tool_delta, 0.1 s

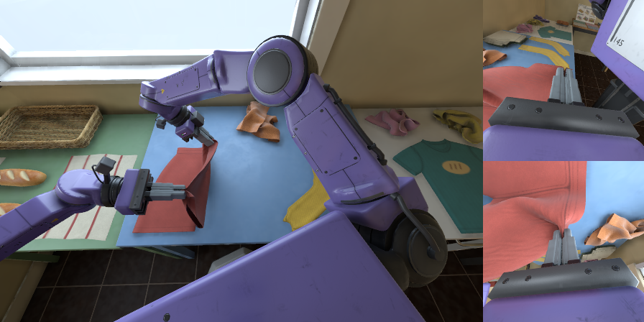R -113 483 392, 50 87 2, -5 0 100, 6. L -146 401 168, 98 17 6, 6 0 -100, 3. Base. Head -24 57. Camera 1433, 0 84 54, 100 0 0

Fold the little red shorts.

R511500502500501500501 L480500485500502500497 B500500500
